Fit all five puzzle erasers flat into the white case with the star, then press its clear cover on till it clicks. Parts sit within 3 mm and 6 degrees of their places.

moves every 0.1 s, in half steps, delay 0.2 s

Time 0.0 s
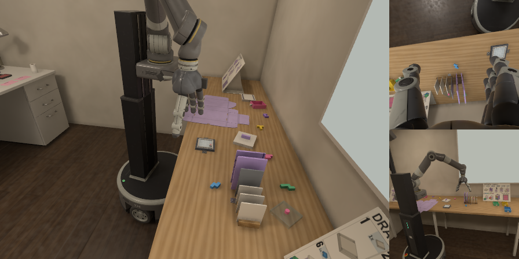C531 R497584413500600500530500595152t500408676i530590678m500590678r470590678e459473495

hold
Ri500503499r500503499
Ri500513494r500513494
Ri500520490r500520490
Ri500528483r500528483
Ri500521485r500521485
Ri500511491r500511491
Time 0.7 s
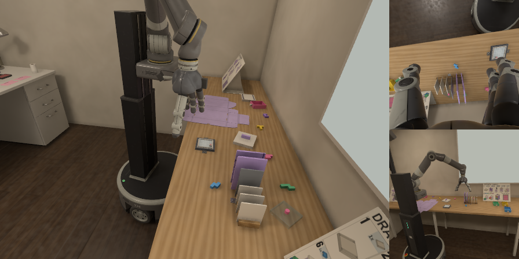C531 R497584413500600500530500595152t500408676i530606671m500590678r470606671e459473495

Ri500505496r500505496
hold
Ri500505496r500505496
R500504500i500505496r500505496
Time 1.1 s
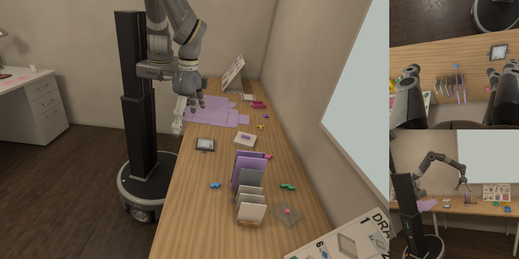C531 R497584413500600500530500595152t500407676i530619662m500590678r470619662e459473495

R500512500e500512500
R500526500e500526500
R500536500i500503497r500503497e500536500
R500546500e499540498
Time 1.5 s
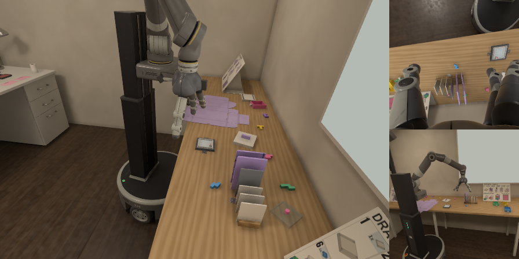C531 R497586413500600500530500595152t500407676i530623659m500590678r470623659e459474494

R500546500e501540497
R500540500e500538500
R500536500e499538503
R500538500e499540503
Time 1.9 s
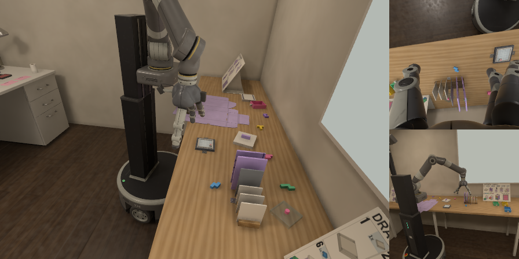C531 R497597413500600500530500595152t500407676i530622659m500590678r470622659e459485494

R500540500e500540500
R500540500e500540500
R500540500e500540500
R500538500e500540500
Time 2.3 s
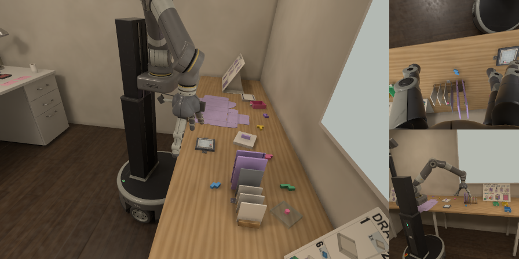C531 R497605413500600500530500595152t500407676i530622659m500590678r470622659e459492494

R500536500e500538500
R500536500e499538503
R500538500e500540500
R501540502e500540500
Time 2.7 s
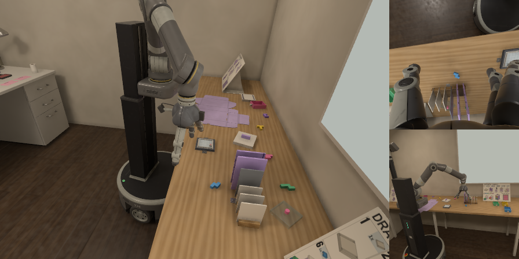C531 R497614413500600500530500595152t500407676i530622659m500590678r470622659e459501494

R501538502e500538500
R498532501e499536503
R500520500e500530504
R500508500
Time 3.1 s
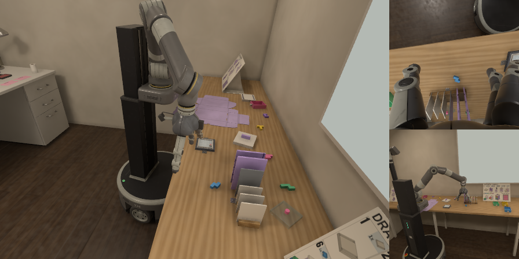C531 R497622413500600500530500595152t500407676i530622659m500590678r470622659e459509494

hold
hold
hold
hold
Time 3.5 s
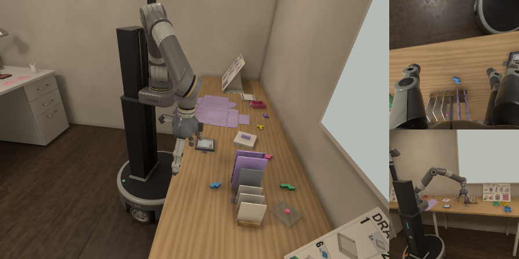C531 R497624413500600500530500595152t500407676i530622659m500590678r470622659e459513495

R513510499499504498500t500504500i500502498m500496500r500502498
R531522498499510494500t500512500m500488500
R554536497495518487500
R570544497492526482500t500510499i500503497m500490499r500503497
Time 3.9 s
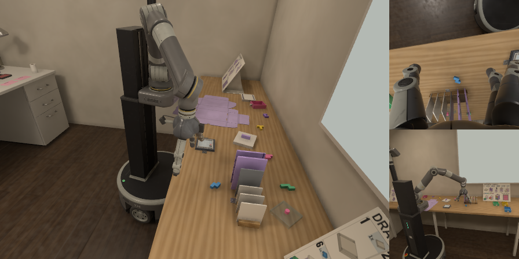C531 R499625413501600499533500594152t500410676i530622660m500587679r470622660e459513494

R575546498490530478500t500508499m500490499
R572548497488532479500t500507500m500489500
R562540496490526483500t500507500m500488500
R553532499492518486500t500507500m500488500
